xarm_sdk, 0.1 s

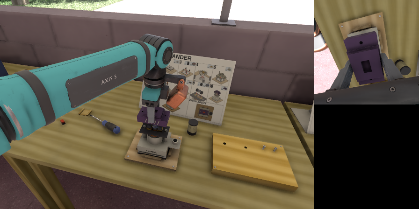R 585 -109 1024, 0 1 -100, 99 16 0, 57. Camera 138 -316 1434, 73 32 -60, 41 -91 1
arm.set_servo_cartesian([584.8, -109.0, 1023.8, 180.0, -0.5, 99.2])
arm.set_gripper_position(443)

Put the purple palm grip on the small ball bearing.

arm.set_servo_cartesian([583.9, -114.4, 1008.4, 179.9, -0.2, 99.5])
arm.set_gripper_position(366)
